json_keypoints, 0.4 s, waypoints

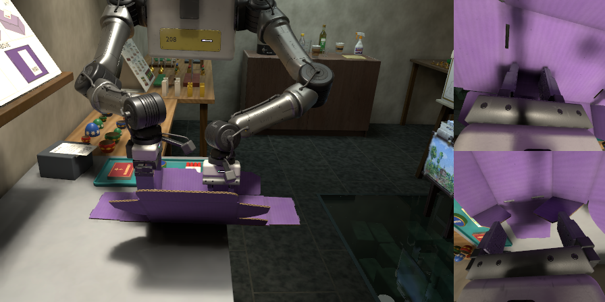R 602 -30 922, -10 0 -99, 99 4 -10, 94. L 555 142 838, 17 1 -98, 6 -100 0, 39. Base. Camera 1422 180 1340, -92 -3 -38, -4 100 4
{"right": {"points": [615.1, -29.9, 1041.1, 546.0, -32.5, 927.7, 658.9, -27.7, 915.8]}, "left": {"points": [533.7, 141.0, 956.0, 556.5, 112.5, 837.9, 552.7, 171.7, 837.8]}, "base": [0.0, 0.0, 0.000]}

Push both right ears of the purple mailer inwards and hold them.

{"right": {"points": [582.3, -32.0, 1032.0, 511.5, -35.2, 919.8, 624.1, -30.5, 906.0]}, "left": {"points": [530.5, 141.2, 949.0, 553.4, 112.6, 830.9, 549.8, 172.2, 830.9]}}
